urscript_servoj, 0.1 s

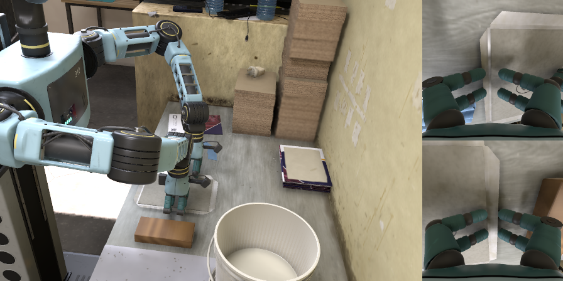R joints 91 8 -118 95 -92 68 -2, 386 -3 756, 0 -10 -100, 0 -100 10, 14, tips 19 -15 108, 19 16 109, -19 15 109, -19 -15 108. L joints 93 49 -122 113 -94 52 -29, 406 152 762, 0 -21 -98, -1 -98 21, 17, tips 19 16 109, 19 -18 109, -19 -17 109, -19 16 109. Torso joints 640. Base. Camera 517 -799 1528, -5 84 -54, 99 10 6
servoj([1.5832, 0.1396, -2.0593, 1.6618, -1.6130, 1.1830, -0.0380]) # right
rq_move(223) # right
set_thumb([0.019, -0.015, 0.108]) # right
set_index([0.019, 0.016, 0.109]) # right
set_middle([-0.019, 0.015, 0.109]) # right
set_ring([-0.019, -0.015, 0.108]) # right
servoj([1.6259, 0.8579, -2.1218, 1.9667, -1.6370, 0.9011, -0.4977]) # left
rq_move(216) # left
set_thumb([0.019, 0.016, 0.109]) # left
set_index([0.019, -0.018, 0.109]) # left
set_middle([-0.019, -0.017, 0.109]) # left
set_ring([-0.019, 0.016, 0.109]) # left
set_torso([0.640])
set_base([0.000, 0.000, 0.0000])

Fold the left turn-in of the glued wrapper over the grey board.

servoj([1.5730, 0.1323, -2.0675, 1.6467, -1.6154, 1.1815, -0.0436]) # right
rq_move(211) # right
set_thumb([0.019, -0.020, 0.113]) # right
set_index([0.019, 0.015, 0.109]) # right
set_middle([-0.019, 0.016, 0.109]) # right
set_ring([-0.019, -0.021, 0.113]) # right
servoj([1.6073, 0.8735, -2.0972, 1.9605, -1.5892, 0.8611, -0.5460]) # left
rq_move(221) # left
set_index([0.019, -0.016, 0.109]) # left
set_middle([-0.019, -0.016, 0.109]) # left
set_ring([-0.019, 0.015, 0.109]) # left
set_base([0.000, 0.000, -0.0001])
